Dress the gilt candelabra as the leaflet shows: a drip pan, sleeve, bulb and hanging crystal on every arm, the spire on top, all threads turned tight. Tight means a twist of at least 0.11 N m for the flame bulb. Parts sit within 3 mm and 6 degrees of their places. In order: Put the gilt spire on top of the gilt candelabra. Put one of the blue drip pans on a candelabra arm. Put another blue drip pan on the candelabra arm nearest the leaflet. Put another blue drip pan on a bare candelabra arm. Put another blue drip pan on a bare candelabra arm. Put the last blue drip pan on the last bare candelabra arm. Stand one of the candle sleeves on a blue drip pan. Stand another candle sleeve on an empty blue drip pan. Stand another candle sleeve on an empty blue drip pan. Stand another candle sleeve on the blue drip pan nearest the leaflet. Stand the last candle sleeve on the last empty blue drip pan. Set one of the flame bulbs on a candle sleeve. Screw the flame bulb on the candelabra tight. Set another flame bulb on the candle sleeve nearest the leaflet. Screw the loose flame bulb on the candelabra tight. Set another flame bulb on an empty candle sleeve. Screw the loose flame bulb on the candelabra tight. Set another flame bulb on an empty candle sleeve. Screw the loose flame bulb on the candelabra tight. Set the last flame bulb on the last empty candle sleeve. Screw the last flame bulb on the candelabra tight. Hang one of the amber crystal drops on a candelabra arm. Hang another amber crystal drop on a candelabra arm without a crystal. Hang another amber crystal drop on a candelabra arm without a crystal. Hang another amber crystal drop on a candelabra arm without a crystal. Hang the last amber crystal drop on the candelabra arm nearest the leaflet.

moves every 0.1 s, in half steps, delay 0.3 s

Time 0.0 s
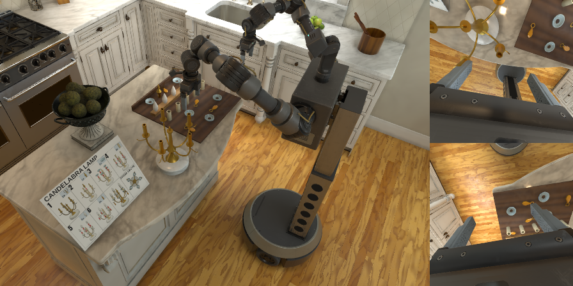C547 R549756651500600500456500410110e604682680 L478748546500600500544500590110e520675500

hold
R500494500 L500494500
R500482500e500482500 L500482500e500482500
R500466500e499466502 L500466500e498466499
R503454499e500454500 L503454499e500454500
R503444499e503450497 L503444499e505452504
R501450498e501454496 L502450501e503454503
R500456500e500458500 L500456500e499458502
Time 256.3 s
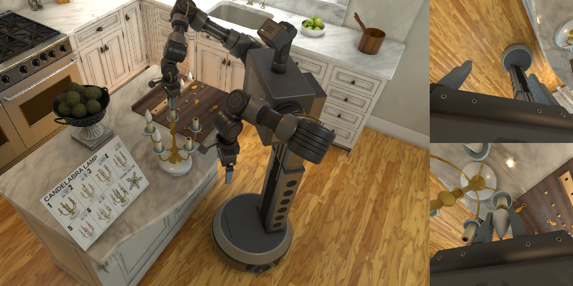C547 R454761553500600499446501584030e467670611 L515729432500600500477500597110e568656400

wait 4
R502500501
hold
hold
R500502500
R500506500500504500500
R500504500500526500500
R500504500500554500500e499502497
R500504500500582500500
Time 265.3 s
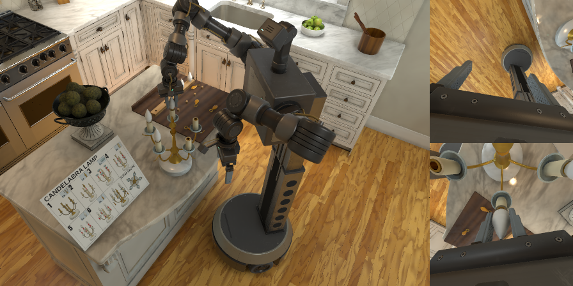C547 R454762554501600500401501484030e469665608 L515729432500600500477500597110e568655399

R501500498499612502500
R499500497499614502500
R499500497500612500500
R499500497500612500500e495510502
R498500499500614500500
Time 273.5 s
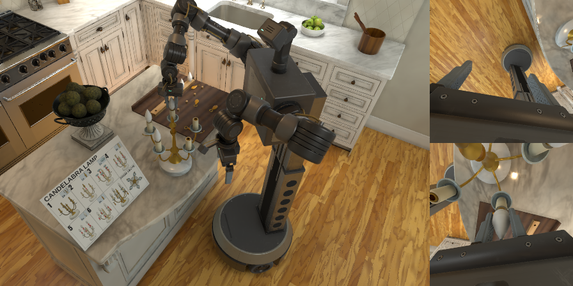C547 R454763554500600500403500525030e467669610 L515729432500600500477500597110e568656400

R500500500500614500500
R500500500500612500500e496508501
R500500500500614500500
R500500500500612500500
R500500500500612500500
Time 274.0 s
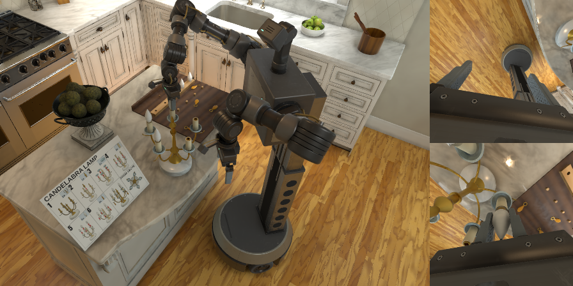C547 R454763554500600500482500598030e466672611 L515729432500600500477500597110e568656400

R500500500500612500500e501496496
R500500500500612500500e507484492
R500500500500612500500
R500500500500614500500
R500500500500614500500e497504497
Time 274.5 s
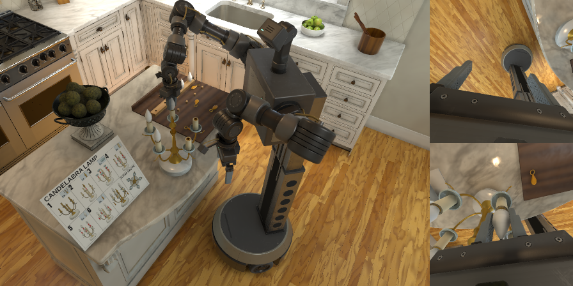C547 R454763554500600500568500573030e465673611 L515729432500600500477500597110e568656400

R500500500500614500500e505488493
R500500500500614500500
R500500500500614500500e499504497
R500500500500612500500
R500500500500610500500
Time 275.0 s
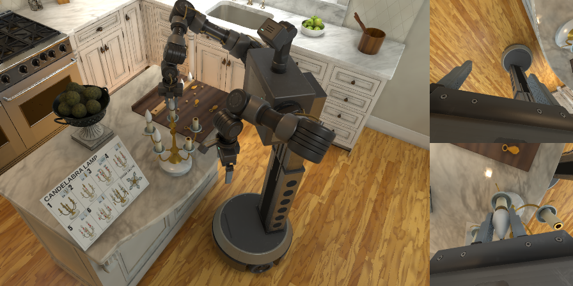C547 R454763554500600500598500479030e465673611 L515729432500600500477500597110e568656399

R500500500500596500500e498506499
R500500500500574500500e506486494
R500500500500542500500
hold
hold
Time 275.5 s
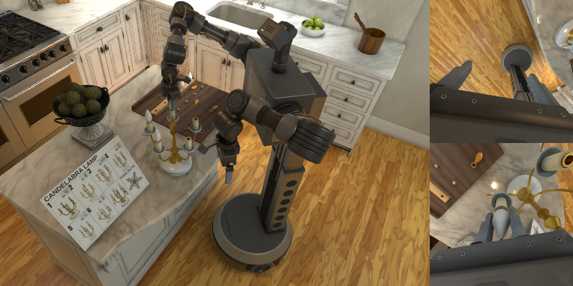C547 R454763554500600500544500410030e465674611 L515729432500600500477500597110e568656400

hold
R500500500500500500511
hold
hold
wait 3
R500500500500486500500
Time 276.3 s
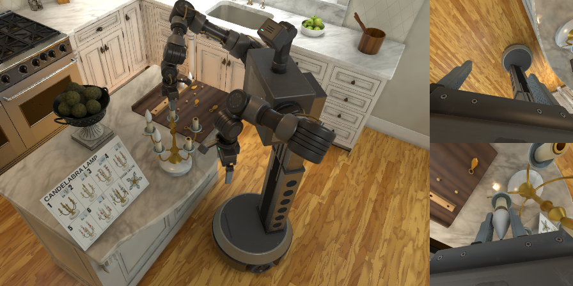C547 R454763554500600500538500408036e465674611 L515729432500600500477500597110e568656400

R500500500500460500500e504490495
R500500500500432500500
R500500500500410500500
R500500500500398500500
R500498500500392500500e508484494
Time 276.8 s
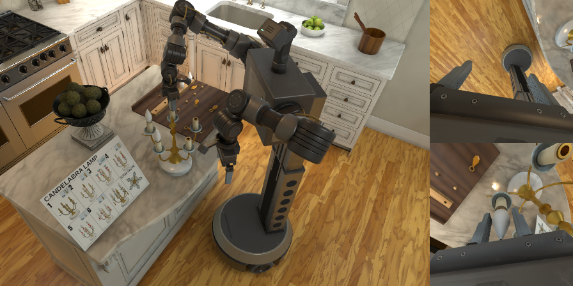C547 R454763554500600500562500421041e465672610 L515729432500600500477500597110e568655400

R500498500500392500500
R502500501500390500500
R502500501500392500500e508486494
R500500500500392500500
R500500500500392500500
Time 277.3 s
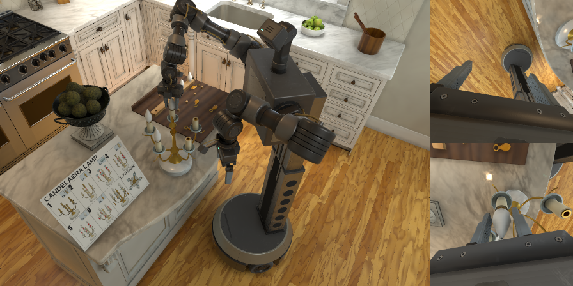C547 R454763554500600500600500496041e467670609 L515729432500600500477500597110e568656400

R500498500499392502500e508486496
R500498500499392502500
R500500500500392500500
R500500500500392500500e506486494
R500500500500390500500
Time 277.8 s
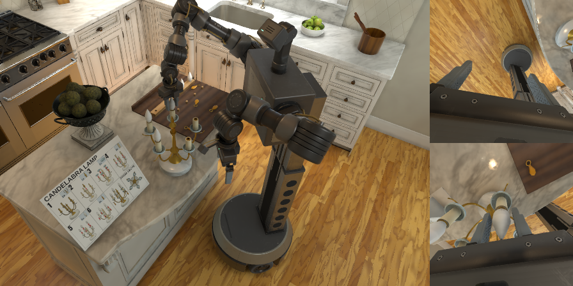C547 R454763554499600500550501587041e469666608 L515729432500600500477500597110e568656400

R500500500500390500500
R500500500500392500500e500502500
R500500500500392500500
R499500502500392500500
R499500502500392500500
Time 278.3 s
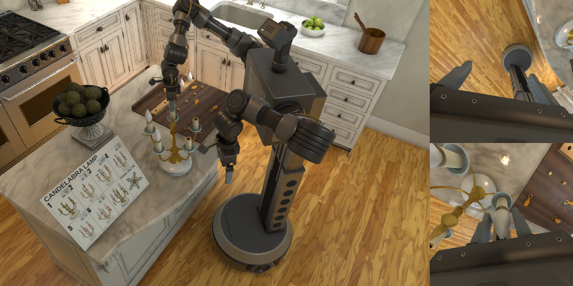C547 R454763553500600500455500589041e470664607 L515729432500600500477500597110e568656399

R502500501500392500500e496508505
R502498501500400500500
R500500500500418500500
R500500500500444500500
R500500500500476500500
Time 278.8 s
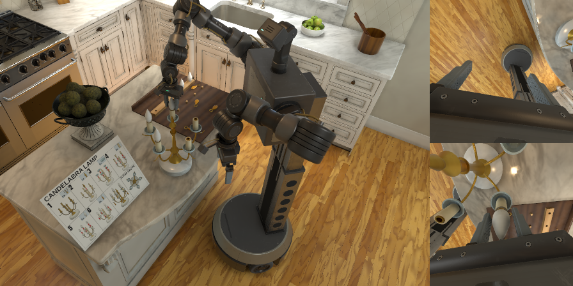C547 R454763554500600499401500514041e470664607 L515729432500600500477500597110e568656400

R500500500500494500500
hold
hold
R500500500500500500484
hold
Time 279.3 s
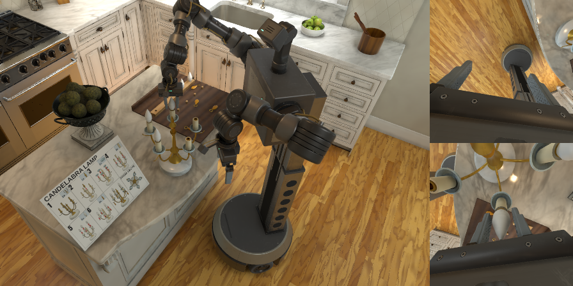C547 R454763554500600500401500488041e470664607 L515729432500600500477500597110e568656400

hold
hold
R500498500500516500500
R500498500500542500500
R500500500500570500500
R500500500500596500500
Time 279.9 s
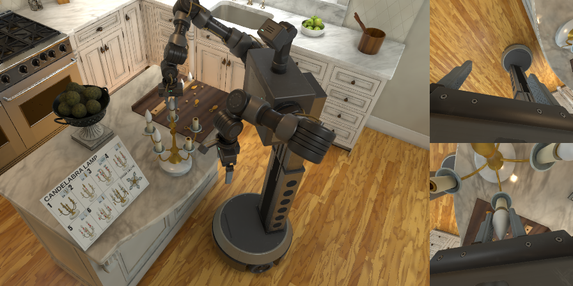C547 R454764553500600500400500496030e470664607 L515729432500600500477500597110e568656400

R500500500500608500500e494510506
R500500500500614500500
R500500500500614500500
R500500500500614500500e494512506
R502500501500614500500
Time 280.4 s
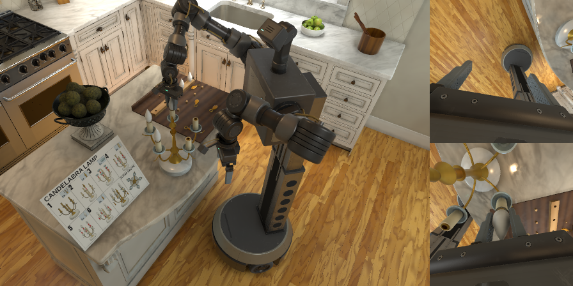C547 R454764554500600500436500577030e468667609 L515729432500600500477500597110e568656400

R502500501500614500500
R503500499500616500500e494510504
R501500498500614500500
R501500498500614500500
R501500498499616502500e495512502
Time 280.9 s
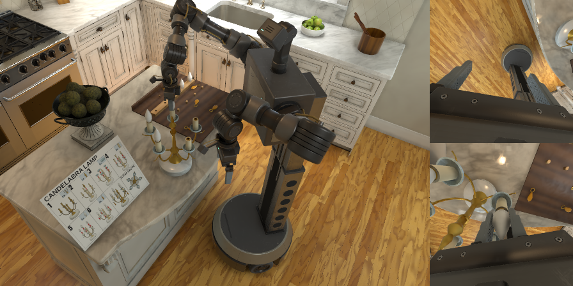C547 R454764554500600500524500597030e466670610 L514729432500600500477500597110e568655400

R501500498500614500500
R501500498500614500500
R501500498499614502500e495510502
R501500498500616500500e501498498
R501500498500614500500e505490493
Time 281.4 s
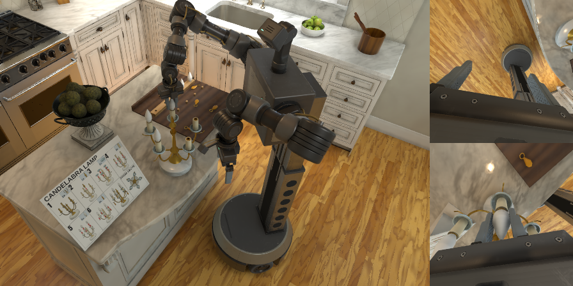C547 R454764554500600501598500518030e465674611 L515729432500600500477500597110e568656400

R501500498499614502500
R499500497499606502500
R499498497500588500500e497506501
R500498500500560500500
R502500501500530500500
